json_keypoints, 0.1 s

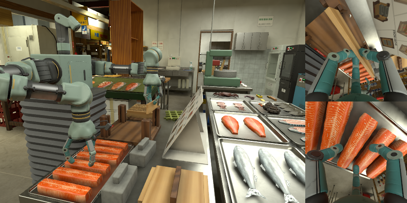R 361 -367 59, 0 1 -100, 0 -100 -1, 70, tips 0 -44 147, 37 21 147, -37 21 147. L 518 12 194, 0 -8 -100, 100 0 0, 4, tips 0 15 145, 6 -4 143, -6 -4 143. Base. Camera 743 -902 427, -23 94 -24, 97 24 1
{"right": {"points": [360.7, -367.5, 179.4, 360.6, -321.7, 59.7, 360.5, -411.9, 59.2], "thumb": [0.0, -43.6, 146.6], "index": [37.1, 21.5, 146.9], "middle": [-37.1, 21.5, 146.9]}, "left": {"points": [517.5, 21.7, 313.2, 529.7, 11.5, 193.7, 505.8, 11.5, 193.6], "thumb": [0.0, 15.2, 145.2], "index": [5.8, -4.4, 143.2], "middle": [-5.9, -4.4, 143.3]}, "base": [0.0, 0.0, 0.000]}

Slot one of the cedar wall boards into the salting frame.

{"right": {"points": [360.7, -367.2, 179.4, 360.6, -321.5, 59.6, 360.5, -411.8, 59.2], "thumb": [0.0, -43.9, 146.6], "index": [37.3, 21.7, 146.9], "middle": [-37.3, 21.7, 146.9]}, "left": {"points": [515.8, 21.5, 299.0, 533.9, 12.3, 179.5, 499.2, 12.3, 179.2], "thumb": [0.0, -12.3, 126.8], "index": [-3.2, 16.5, 131.1], "middle": [3.3, 16.4, 131.1]}, "base": [-0.2, 0.0, 0.000]}
